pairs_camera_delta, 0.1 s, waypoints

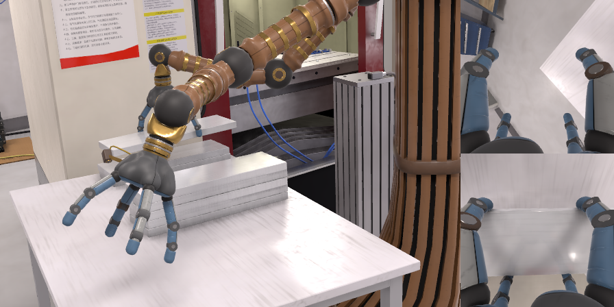R -225 -71 2313, 6 95 29, -96 -2 27, 195, tips 0 -118 173, 113 -7 174, -7 106 178, -106 10 178. L -220 169 1290, -37 92 -11, -36 -3 93, 195, tips 0 110 179, 110 0 179, 0 -110 179, -110 0 179. Camera 747, -7 -95 -29

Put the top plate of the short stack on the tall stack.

R: position x=+11 y=-6 z=-31 rotation rx=+0.1 ry=-0.7 rz=-0.5 grip=-5 thumb thumb_x=+0 thumb_y=+17 thumb_z=+6 index index_x=-25 index_y=+7 index_z=+7 middle middle_x=+7 middle_y=-28 middle_z=+6 ring ring_x=+29 ring_y=-10 ring_z=+6 | L: position x=+0 y=-1 z=+0
